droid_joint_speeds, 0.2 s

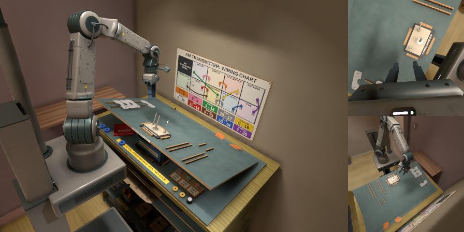R joints -54 23 -46 107 6 65 65, 473 90 1109, -11 -21 -97, -84 -49 21, 37. Torso joints 592. Base. Camera -188 -739 1700, 59 59 -56, 73 -68 7

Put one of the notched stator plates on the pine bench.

[-0.01, 0.55, 0.19, -0.58, 0.59, 0.46, 0.68, 0.66, 0.001, 0.000, 0.000, 0.00]
